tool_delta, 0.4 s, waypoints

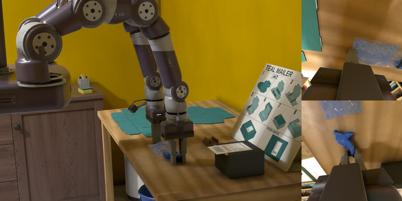R 67 525 1530, 0 100 0, 97 0 25, 21. L 0 529 1751, 0 100 0, 26 0 -96, 0. Base. Camera 1322, -1 21 98, 100 4 0

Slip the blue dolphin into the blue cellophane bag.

R524496501500500514479 L500500503500500500500 B500500500
